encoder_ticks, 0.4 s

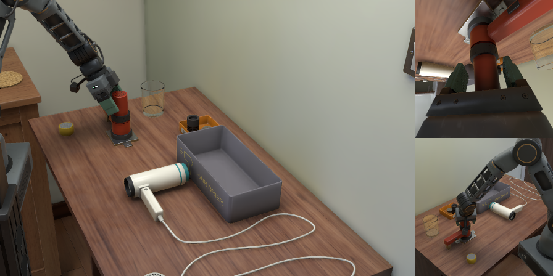R joints 38 25 118 -50 35 -73, 350 -335 116, -12 -47 -88, 97 -24 0, 70. Torso joints 522. Base. Camera -1198 -422 919, 85 -11 -51, -11 -99 3
2483,2336,3385,1481,2452,1216,70,522,0,0,2048

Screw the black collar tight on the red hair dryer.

2453,2356,3486,1023,2420,1562,70,522,0,0,2048
